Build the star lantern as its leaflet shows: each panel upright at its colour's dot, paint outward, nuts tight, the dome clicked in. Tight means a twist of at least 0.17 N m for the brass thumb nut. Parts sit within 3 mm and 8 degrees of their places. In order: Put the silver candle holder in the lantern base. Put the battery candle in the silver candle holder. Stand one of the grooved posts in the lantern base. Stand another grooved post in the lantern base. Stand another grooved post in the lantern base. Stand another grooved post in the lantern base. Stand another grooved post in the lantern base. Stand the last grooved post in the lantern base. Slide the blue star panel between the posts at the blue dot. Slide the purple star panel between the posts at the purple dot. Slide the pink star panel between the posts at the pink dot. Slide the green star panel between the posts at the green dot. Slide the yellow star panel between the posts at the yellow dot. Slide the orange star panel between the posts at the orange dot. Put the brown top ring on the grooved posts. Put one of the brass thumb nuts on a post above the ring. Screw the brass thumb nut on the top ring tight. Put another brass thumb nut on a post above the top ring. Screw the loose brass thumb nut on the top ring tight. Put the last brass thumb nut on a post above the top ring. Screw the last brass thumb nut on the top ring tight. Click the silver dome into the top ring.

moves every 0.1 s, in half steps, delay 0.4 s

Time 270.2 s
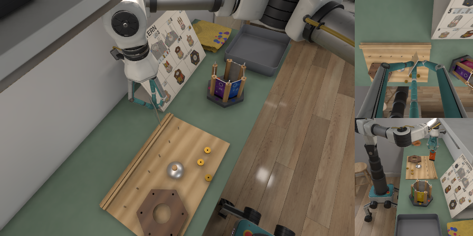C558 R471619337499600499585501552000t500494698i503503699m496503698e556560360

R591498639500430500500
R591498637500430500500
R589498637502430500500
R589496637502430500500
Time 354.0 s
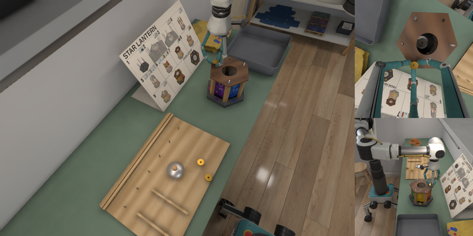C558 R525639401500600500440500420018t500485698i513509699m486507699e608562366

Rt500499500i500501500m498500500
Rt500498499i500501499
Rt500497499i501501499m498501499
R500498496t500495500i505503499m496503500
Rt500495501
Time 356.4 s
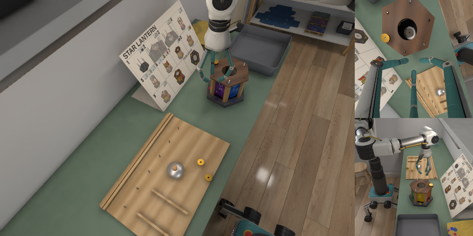C558 R519631370500600501509501400036t500476700i521513700m479512699e608561366

R470498332498390500500
R469500340498394500500
R472504351498400500500
R478522373498416500500
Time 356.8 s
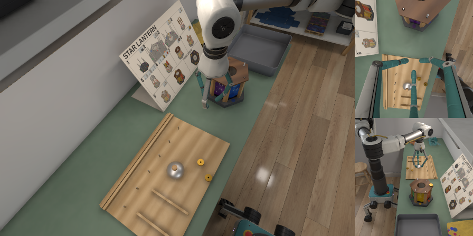C558 R514631344500600501566501425036t500476700i521513700m479512699e599562367

R483546402498434500500
R490578435500456500500
R495610463
R500630484e501552492
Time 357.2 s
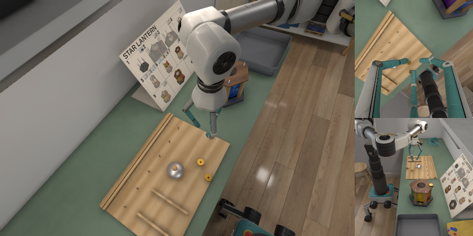C558 R509632318500600500597500476036t500476700i521513700m479512699e582564367

R501632494
R500612498
R500582496
R502550498
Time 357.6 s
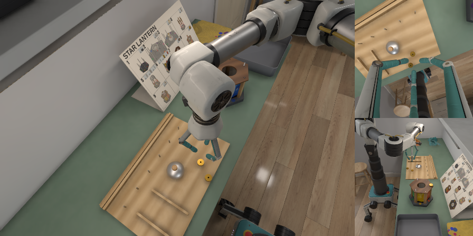C558 R507643305500600500600500507036t500476700i521513700m479512699e572570364

R502524498
hold
hold
hold
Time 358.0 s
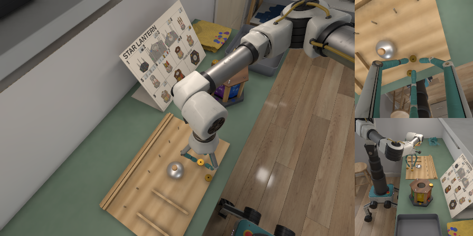C558 R507662304500600500600500508036t500476700i521513700m479512699e572578363

hold
hold
hold
R496508498
R492520499
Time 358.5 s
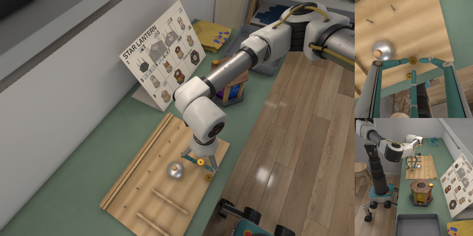C558 R507665304500600500600500508036t500476700i521513700m479512699e572579362

R490530499
R494532499
R496522498
hold
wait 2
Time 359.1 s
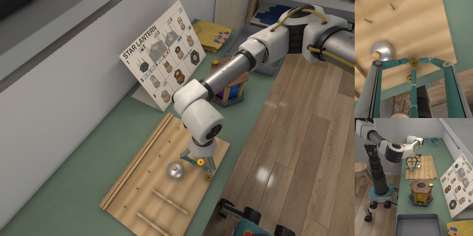C558 R506669304500600500600500508036t500476700i521513700m479512699e571580362

Rt500503500i497498500m502499500
Rt500505500i495497500m504498500
Rt500505500
Rt500505500i495497500m504498500
Rt500505500i495497500m504498500
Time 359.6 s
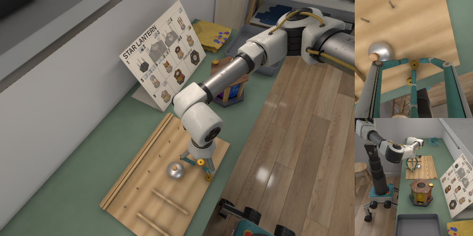C558 R505671304500600500600500508036t500476700i521513700m479512699e571582361

Rt500505500i495497500m504498500
Rt500500499i499499500m504498501
Rt500504498i494496497m504497498
Rt500509497i489493496m509494496
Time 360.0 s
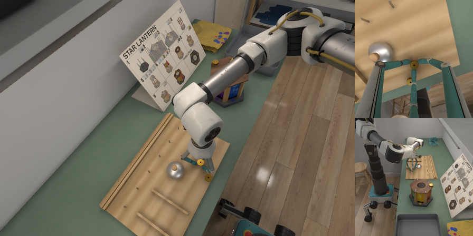C558 R505671304500600500600500508024t500483700i516510700m484509699e571582361

Rt500512496i485491494m513492494
R502496498m513493495
R502486498t500511497
R502468498500498500500m513493495
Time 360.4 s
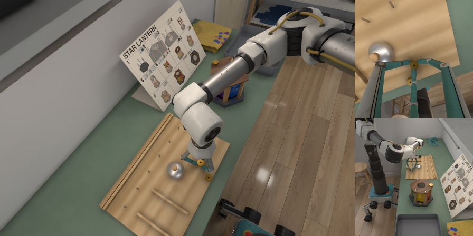C558 R505671304500600500600500508021t500484699i515509700m485508699e571582361

R502438502500492500500
R505412511500482500500
R515394534500458500500
R527384555500432500500
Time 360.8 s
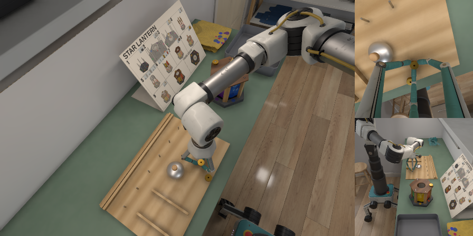C558 R506670304500600500600500508019t500485699i514509699m486508699e571582361

R539380578500404500500
R545380593500386500500e603426520
R550390607500374500500e613434513
R555404616500370498500e622444508
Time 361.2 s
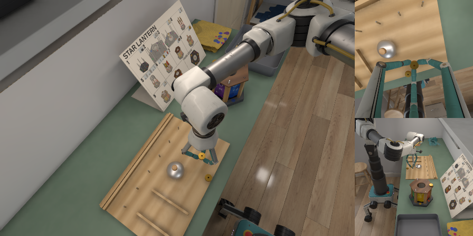C558 R507657308500600500598500521019t500485699i514509699m486508699e573576363

R560428624500370498500
R562446630500370498500
R565468639500372500500
R567484643500372500500
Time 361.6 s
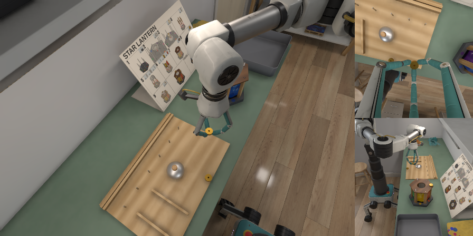C558 R514638323499600500566501575019t500485699i514509699m486508699e588565367

R567496641500378500500
R563500635502384500500
R555500616502400500500
R543502593502418500500
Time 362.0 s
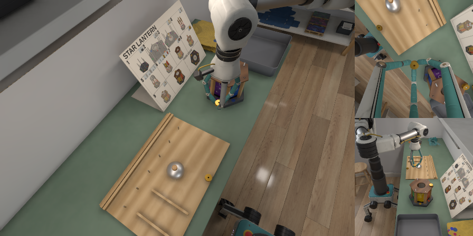C558 R523630345500600499500501600019t500485699i514509699m486508699e607559366

R531510559502444500500
R517518534502468500500
R509516513
hold
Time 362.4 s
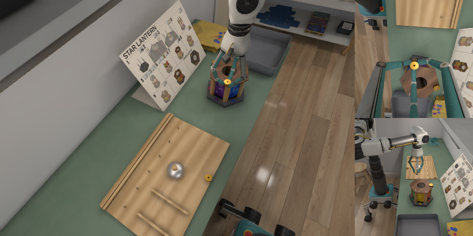C558 R533630367500600499442501581019t500485699i514509699m486508699e621558363

Rt500510497i487490495m514493495
R500498496
hold
hold
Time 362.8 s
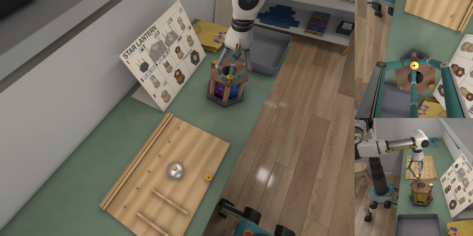C558 R536633374500600500427500569019t500485699i514509699m486508699e624558362

hold
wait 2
R500498498500498500500
R500500498
R500502498
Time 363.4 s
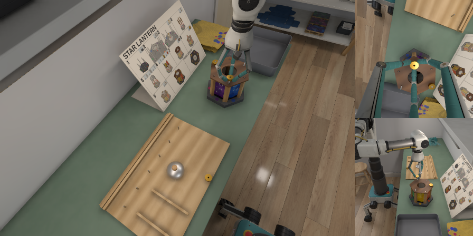C558 R536634374500600500427500569019t500485699i515508699m486509699e624558362

R500504496i485491495m513492495
R500504496
R500504496
R500504496
R500504498
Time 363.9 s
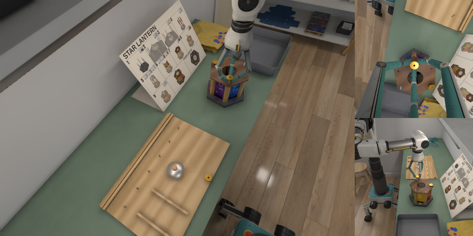C558 R536634374500600500427500568019t500485699i515509699m486509699e624558362

hold
hold
hold
R502502496500484500500
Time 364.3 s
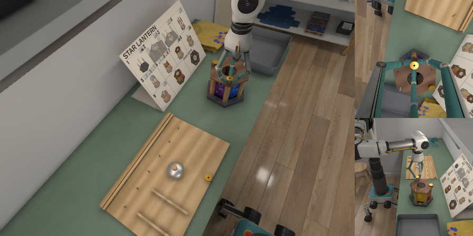C558 R536635374500600500427500568019t500485699i514509700m486508699e624559362

R502506496500466500500
R502508496500452500500
R502506498500458500500
R500504498500510500500
R500500498502570500500
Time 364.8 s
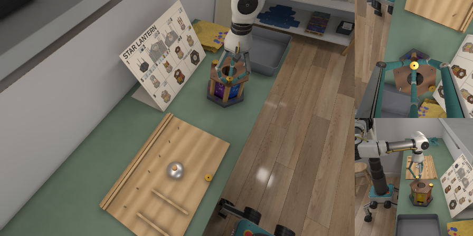C558 R536636374500600500426500567019t500485699i514509700m486508699e624559362

R500498496502618500500
R500498496500638500500
R500498496500646500500e500494502
R498496498500648500500
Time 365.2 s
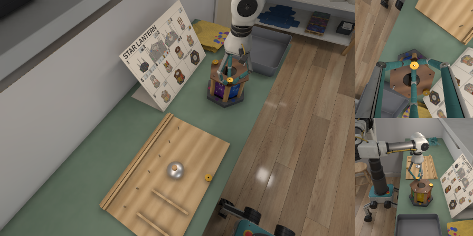C558 R536637374500600500414500551019t500485699i514509700m486508699e624559362

R498494496500648500500
R500496496500648500500
R500496498500648500500
R500496498500648500500
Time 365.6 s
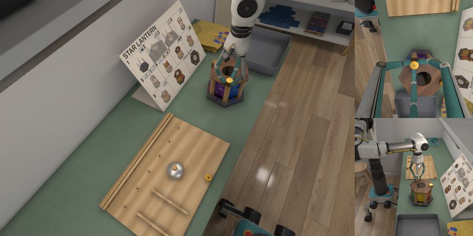C558 R536638374500600500467500594019t500485699i515508700m486509699e624559362

R500496498500648498500
R500496498500646498500
R500496498500646498500t500510497i485493494m513491495
R500496498502648500500
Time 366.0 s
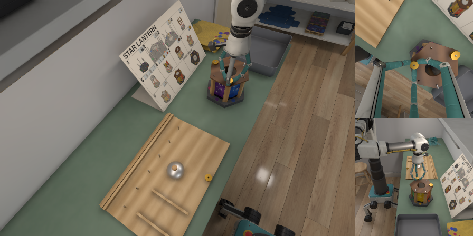C558 R536638374500600499548501588019t500485699i515508700m486509699e624559362

R500496498502648500500
R500496498502648500500
R500496498500648500500
R500494498500648500500e500494502
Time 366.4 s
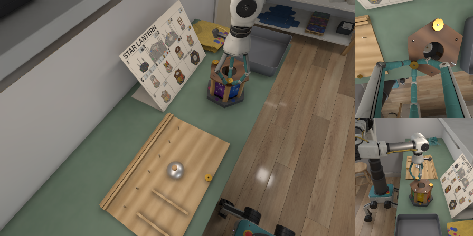C558 R536638374500600499597500524019t500485699i514508700m486508699e624559363

R502496498500648500500
R502494498500648500500
R502496498500648500500
R502494498500648500500
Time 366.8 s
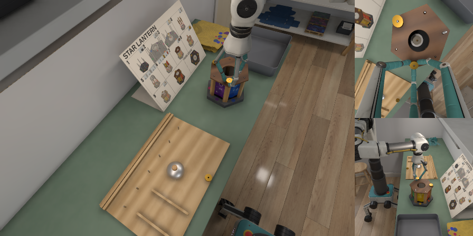C558 R536638374500600500583500445019t500485699i514509699m486508699e624559362

R502496498500648498500
R502496496500648498500i486491494m514492494
R502496496500648500500
R502494496500648500500
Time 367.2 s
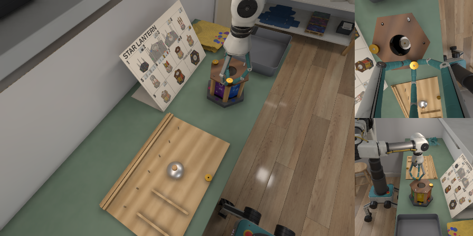C558 R536638374499600500515500401019t500485699i514509699m485508699e625559362

R502494496500648500500
R502494496500640500500
R500494496500602500500
hold
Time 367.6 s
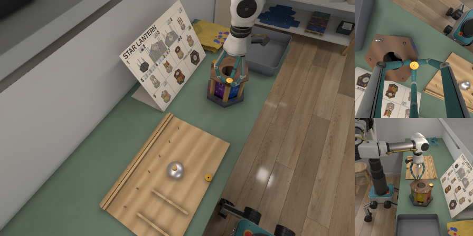C558 R536638374500600500437500422019t500485699i514509699m486508699e624559362

hold
hold
hold
hold
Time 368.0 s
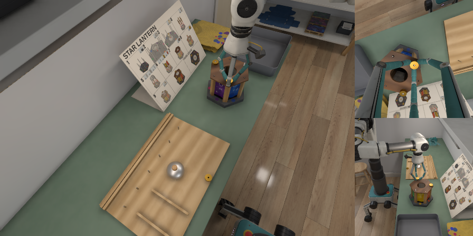C558 R536638374500600500401500488019t500485699i515508699m486509699e625559362

R500496496
hold
Rm513491494
hold
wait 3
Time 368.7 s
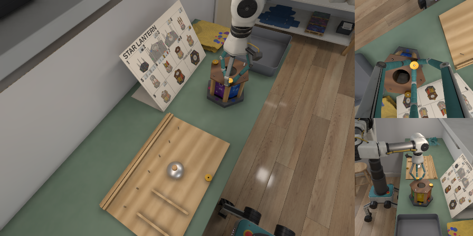C558 R536638374500600500400500497019t500485699i515508699m486508699e624559362

hold
R500496496500498500500t500507498i490495497m509494497
R502494496500496500500t500502499i497498499m503498499
R502494498500492500500t500499500i501500500m499500500
R502494498500480500500t500499500i501500500m499501500
R500496498500440500500t500498500i502501500m499501500
R500496498500398500500t500497500m498501500
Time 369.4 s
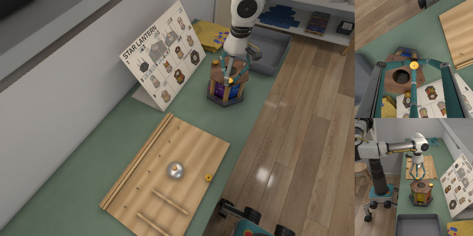C558 R536638374500600500400500497019t500485699i514509699m486508699e624559362

R500498498500364500500t500496500i503502500m497502500
R500498498502350500500t500496500i502501500m498501500
R500498496502344500500
R498498496500342500500
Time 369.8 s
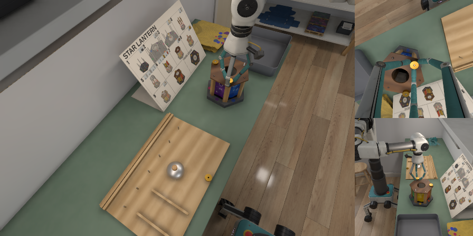C558 R536637374500600500401500485024t500483699i516510700m484509699e625559362

R498496496500342500500m499500500
R498496498500342500500
R500496496500344502500
R500498496500344502500
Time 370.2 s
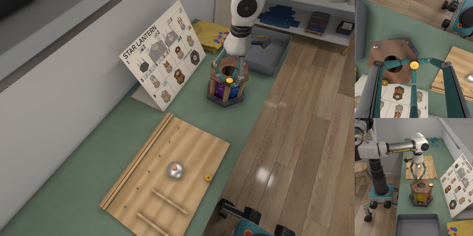C558 R536638374500600500441500419031t500478699i519511700m481511699e624560362

R500498496500344500500
R500498496500342500500e500494502
R500496496500342500500
R500496496500342502500
